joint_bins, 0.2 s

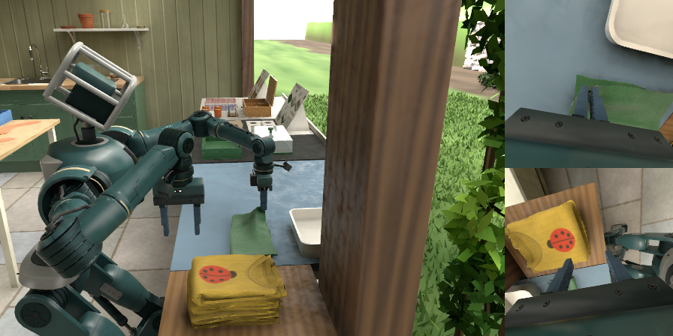R joints 119 75 -84 125 -63 112 -34, 306 -305 1002, 0 0 -100, -100 -1 0, 60. L joints 104 24 -106 76 106 -81 49, 542 113 864, 0 -3 -100, -1 -100 3, 6. Torso joints 264. Base. Camera 403 -1181 1454, 7 94 -33, 100 -8 -1

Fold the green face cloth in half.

128 128 128 128 128 128 128 138 140 136 124 150 134 129 139 10 128 128 128 128
